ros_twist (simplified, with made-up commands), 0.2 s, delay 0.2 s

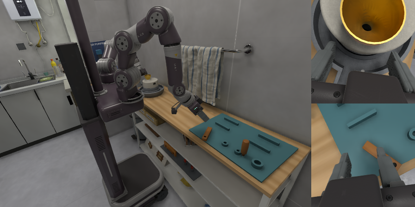R 337 -414 106, 57 -19 -80, -34 -94 -2, 46. L 407 341 95, 7 -58 -81, -99 -12 0, 91. Base. Camera -171 -858 529, 43 78 -45, 85 -52 -11

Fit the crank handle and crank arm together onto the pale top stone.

right_twist: {linear: {x: -0.031, y: -0.246, z: -0.006}, angular: {x: -0.02, y: 0.03, z: -0.73}}
right_gripper: {position: 0.046}
left_twist: {linear: {x: 0.000, y: 0.000, z: 0.000}, angular: {x: 0.00, y: 0.00, z: 0.00}}
left_gripper: {position: 0.091}
cmd_vel: {linear: {x: 0.000, y: 0.000}, angular: {z: 0.00}}
